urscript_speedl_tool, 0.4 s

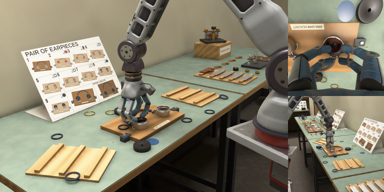R -43 468 1060, 0 100 0, -62 0 -79, 21, tips 18 -18 131, 18 19 131, -18 13 131, -18 -15 131. Camera 1336, -1 34 94, 100 2 0

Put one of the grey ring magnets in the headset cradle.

speedl(in_tool([-0.043, 0.042, -0.015, 0.00, -0.01, -1.05]), a=5)
rq_move(160)
set_thumb([0.000, -0.028, 0.001])
set_index([0.000, 0.023, 0.000])
set_middle([0.000, 0.033, 0.000])
set_ring([0.000, -0.030, 0.000])
